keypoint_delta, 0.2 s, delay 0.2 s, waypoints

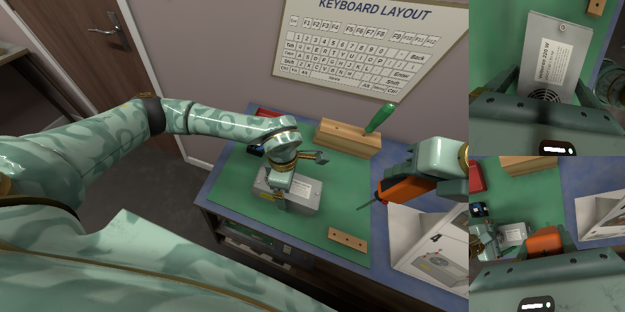R 324 300 156, 11 94 32, 94 1 -34, 42. L 152 479 216, 28 95 -13, -39 -1 -92, 110. Base. Camera 1348, 0 83 56, 100 0 0

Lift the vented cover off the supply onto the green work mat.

R500500501509499496490499503 L502508497501501501501500501 B500500500
